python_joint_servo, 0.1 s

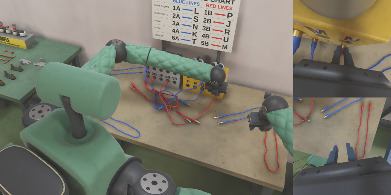R joints 77 73 -71 125 86 -74 12, 676 -333 178, 32 27 -91, 64 -76 0, 27. L joints 91 19 -101 87 62 -77 89, 919 -36 58, 46 13 -88, 26 -97 0, 12. Torso joints 634. Base. Camera -256 -527 1076, 58 49 -65, 62 -78 -3
right.servo_j([1.350, 1.267, -1.235, 2.174, 1.496, -1.287, 0.202])
right.gripper.move(0.027)
left.servo_j([1.587, 0.328, -1.756, 1.514, 1.081, -1.353, 1.547])
left.gripper.move(0.012)
torso.move(0.634)
base.move(0.000, 0.000, 0.000)

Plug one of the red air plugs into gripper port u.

right.servo_j([1.350, 1.265, -1.236, 2.172, 1.496, -1.287, 0.201])
left.servo_j([1.585, 0.326, -1.756, 1.500, 1.071, -1.342, 1.539])
left.gripper.move(0.000)
